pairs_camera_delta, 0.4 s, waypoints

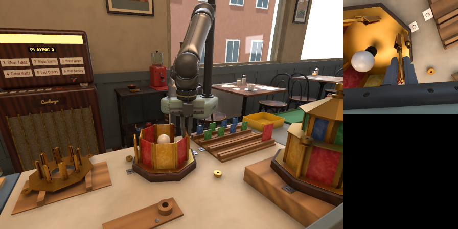R 50 62 619, 1 95 32, 100 -3 4, 10. Base. Camera 362, -2 -95 -32

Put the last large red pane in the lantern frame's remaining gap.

position x=+0 y=-7 z=-2 rotation rx=-0.1 ry=+0.3 rz=-0.2 grip=+5 | base forward=+0 left=+0 turn_left=+0.0
